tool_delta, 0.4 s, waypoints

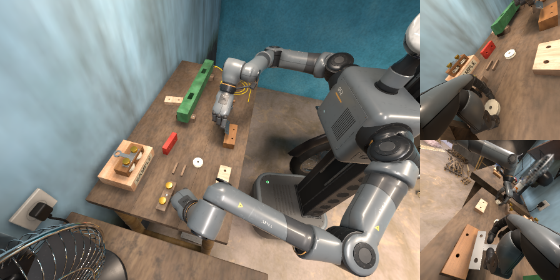R 91 596 561, 1 100 0, -38 1 -92, 1, tips 16 32 108, 25 56 109, 6 44 66, -13 42 58. L -32 658 228, 0 100 0, 62 0 -78, 19, tips 16 -22 123, 26 -71 125, 6 -45 64, -14 -43 57. Base. Camera 674, 5 78 62, 100 -6 0

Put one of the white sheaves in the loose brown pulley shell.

R529498519500500507499t501505498i500495497m500500501r500500500 L499501501501500500485t502491499i499509498m500500500r500500500 B500500500
